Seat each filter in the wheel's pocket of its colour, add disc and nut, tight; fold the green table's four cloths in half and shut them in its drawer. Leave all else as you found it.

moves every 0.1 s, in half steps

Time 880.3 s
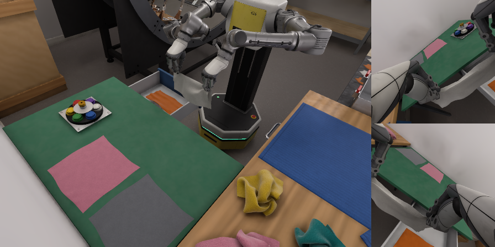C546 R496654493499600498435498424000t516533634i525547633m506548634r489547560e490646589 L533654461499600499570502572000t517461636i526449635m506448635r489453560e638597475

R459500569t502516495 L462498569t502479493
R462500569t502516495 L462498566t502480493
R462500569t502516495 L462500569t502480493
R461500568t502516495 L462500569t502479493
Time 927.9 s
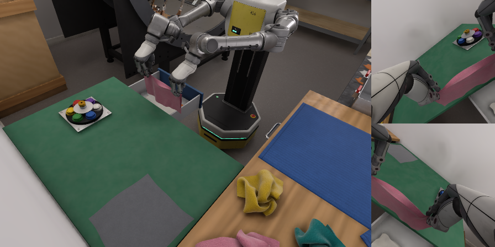C546 R461654482499600499437498422000t516536634i525549634m507549635r489546560e490636584 L499654448499600499568502573000t516462635i526448635m506447636r489454560e603603487

Rt501513496 Lt502482494
Rt501513496 Lt502482494
Rt501513496 Lt502482494
Rt501513496 Lt502482494
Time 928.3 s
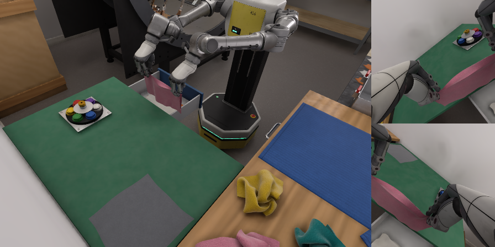C546 R461654482499600499437498422000t516536634i525549634m507549635r489546560e490636584 L499654448499600499568502573000t516462635i526448635m506447636r489454560e603603487

Rt501513496 Lt502482494
Rt501513496 Lt502482494
Rt501513496 Lt502482494
Rt501513496 Lt502482494
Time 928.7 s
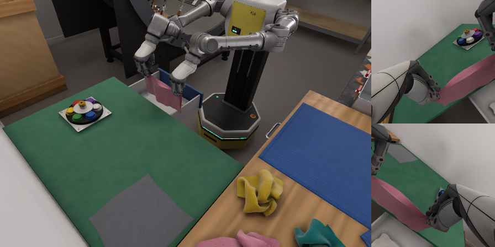C546 R461654482499600498437498422000t516536634i525549634m507549635r489546560e490636584 L499654448499600499568502573000t516462635i526448635m506447636r489454560e603603487

Rt501513496 Lt502482494
Rt501513496 Lt502482494
Rt501513496 Lt502482494
Rt501513496 Lt502482494
Rt501513496 Lt502482494
Rt501513496 Lt502482494
Rt501513496 Lt502482494
R502498504t501513496 L503498506t502482494
R503498508t501513496 L503500508t502482494
